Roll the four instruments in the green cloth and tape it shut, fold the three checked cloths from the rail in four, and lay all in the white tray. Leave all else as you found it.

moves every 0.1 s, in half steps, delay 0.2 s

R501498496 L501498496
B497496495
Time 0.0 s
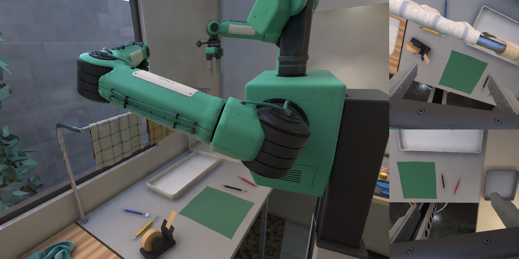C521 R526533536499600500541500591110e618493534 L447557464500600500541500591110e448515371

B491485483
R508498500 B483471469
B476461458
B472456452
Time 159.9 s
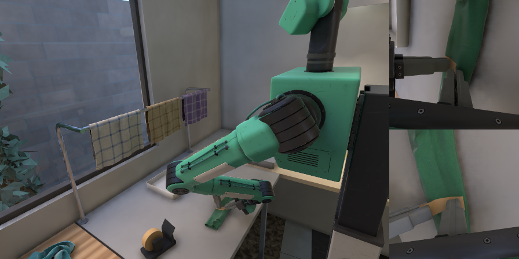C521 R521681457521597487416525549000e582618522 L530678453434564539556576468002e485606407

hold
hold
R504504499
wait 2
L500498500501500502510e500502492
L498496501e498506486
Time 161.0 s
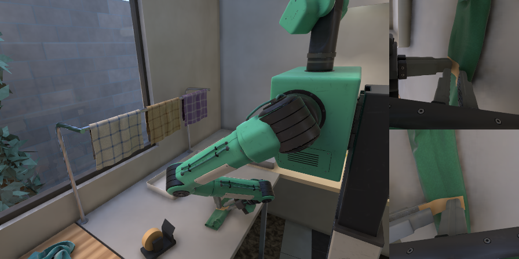C521 R521681457521597487416524549000e582618522 L530678454434564539555577468012e485607405

L499498498
L501496498
L505494496
L509492495
L514486492
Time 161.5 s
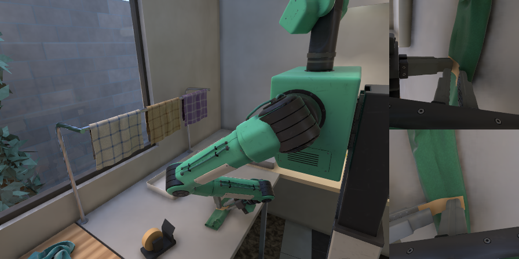C521 R521681457521597487416524549000e582618522 L530677453434564539555577468012e485607405

L518482490500500500503
L520482490
L516486491
L512490492498500501500
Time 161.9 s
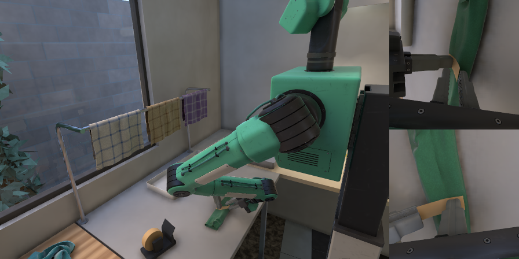C521 R521681457521597487416524549000e582618522 L533675452434564539555577468015e485608405

L507492496
L504496499
hold
hold
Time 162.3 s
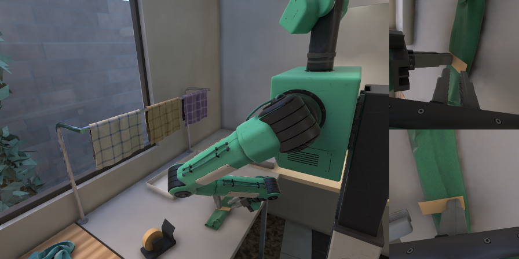C521 R521681457521597487416524549000e582618522 L534673451434564538555577467015e486608405

hold
R504502499 L500494494499500498500
R504500499 L500488487498500494503
R502494499 L501480475495500489500
R502490499 L500474465491500484507e467476474
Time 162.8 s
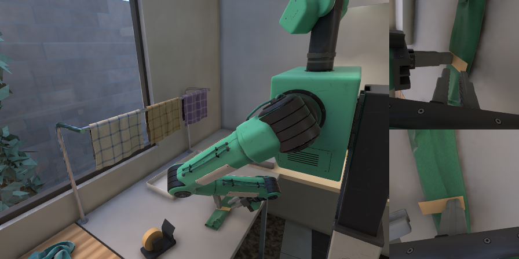C521 R521681457521597487416524549000e582618522 L534672450434565538556576467017e486608405

R502486499501500502500 L490472459489500478500e454464460
R504486499503500503500 L478474455486500473509e443452442
R503490497503500503500 L470480455483500472500
R505492494503500503500 L467486460482500470508
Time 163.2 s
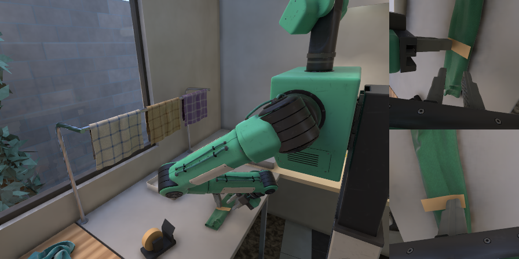C521 R521679457520597488416524549000e582617522 L533667442444576533566565461033e479604399

R505494496504500505500 L464488463482500470500
R506496498502500506500 L462490466482500470509
R508498498502500506500 L463492467482500470500
R508498498504500507500 L461494468483500472510e469432426
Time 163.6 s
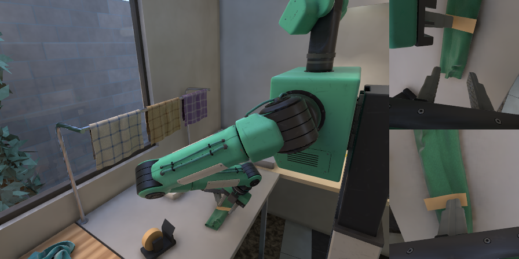C521 R522678456518598490416520550000e582617523 L526664435460589524576546455042e467591383

R509500495507500510500 L458500471482500470500e475432430
R511502495508500514500 L458506473482500470507e481438439
R511506495509500516500 L459508477486498473500
R510506497509500516500 L465508481487498479500
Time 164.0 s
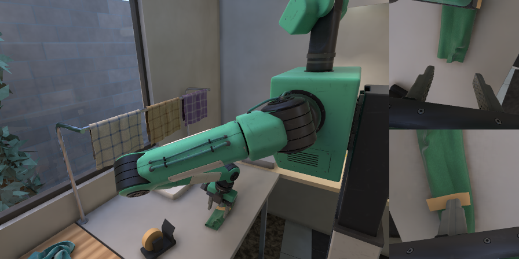C521 R523678455511599494415512550000e584617524 L515664427484598509584518449067e460577367

R506502498506500513500 L476508489491500484500
R506502498504500507500 L486504494495500489500
R504500499
L501500498500500500503
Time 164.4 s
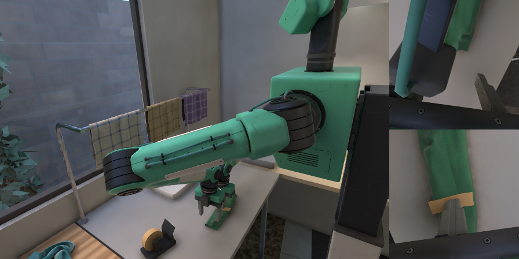C521 R524679455501600499414501551000e586618525 L508666424499600501586501449068e458569358

hold
L502498499
hold
L502498501
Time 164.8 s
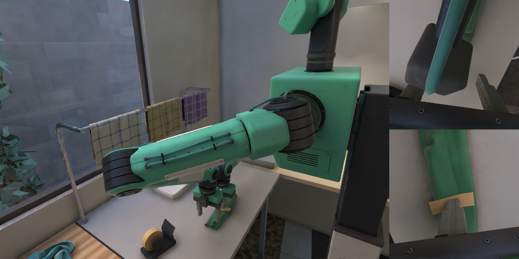C521 R525679455500600500414500551000e586619524 L508666424500600501586500449071e458569356

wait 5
R502500501 L504500501
hold
hold
R504498501
hold
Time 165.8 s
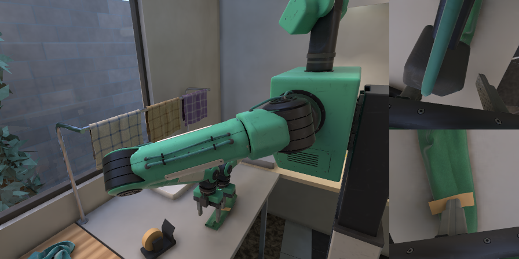C521 R525679455500600500414500551000e586619524 L508666424500600501586500449071e458569357

hold
R502502499
R500504500
R500504500
